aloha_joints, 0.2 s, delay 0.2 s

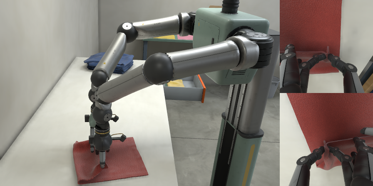R joints 85 8 -126 67 -54 9 71, 581 -83 855, 0 0 -100, 13 99 0, 2, tips 0 -12 146, 23 78 145, 0 7 147, -23 78 145. L joints 86 10 -126 70 -54 8 57, 580 97 858, 0 0 -100, 11 99 0, 1, tips 0 12 144, 23 -88 140, 0 -7 143, -23 -78 145. Torso joints 857. Base. Camera 686 1075 1625, -23 -88 -41, -97 23 5
[1.504, 0.171, -2.205, 1.214, -0.936, 0.142, 0.998, 0.01, 0.000, 0.012, 0.144, 0.023, -0.088, 0.140, 0.000, -0.007, 0.143, -0.023, -0.078, 0.145, 1.485, 0.137, -2.191, 1.170, -0.947, 0.151, 1.237, 0.01, 0.000, -0.012, 0.146, 0.023, 0.078, 0.145, 0.000, 0.007, 0.147, -0.023, 0.078, 0.145, 0.857, 0.000, 0.000, 0.000]

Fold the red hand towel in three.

[1.473, 0.167, -2.209, 1.209, -0.921, 0.114, 1.003, 0.00, 0.000, -0.012, 0.131, 0.023, -0.088, 0.141, 0.000, 0.024, 0.124, -0.023, -0.078, 0.145, 1.455, 0.129, -2.195, 1.163, -0.936, 0.128, 1.241, 0.00, 0.000, 0.017, 0.129, 0.023, 0.078, 0.145, 0.000, -0.033, 0.118, -0.023, 0.078, 0.145, 0.857, 0.000, 0.000, 0.000]
